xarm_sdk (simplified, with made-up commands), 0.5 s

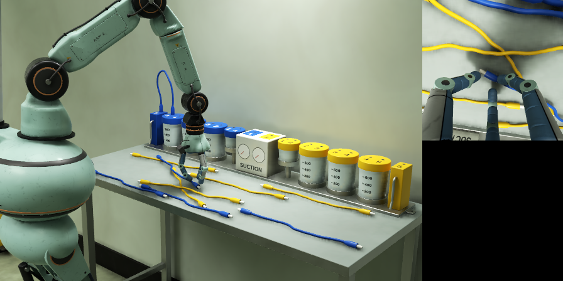R 379 -232 35, -2 -4 -100, 31 95 -4, 32, tips 0 -33 147, 16 9 147, -17 10 147. Base. Camera -973 -1488 676, 72 64 -27, 66 -75 0
arm.set_servo_cartesian([379.2, -232.3, 34.6, -177.7, -0.3, 161.9])
arm.set_gripper_position(188)
arm.move_thumb(0.0, -33.3, 146.7)
arm.move_index(16.2, 9.3, 146.7)
arm.move_middle(-16.7, 9.8, 146.6)
base.move(0.0, 0.0, 0.0)

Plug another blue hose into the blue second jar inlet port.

arm.set_servo_cartesian([379.4, -228.4, 15.2, -178.1, 0.0, 161.0])
arm.move_thumb(0.0, -33.1, 146.5)
arm.move_index(16.1, 9.3, 146.8)
arm.move_middle(-16.8, 9.8, 146.7)
base.move(-0.1, -0.1, 0.0)
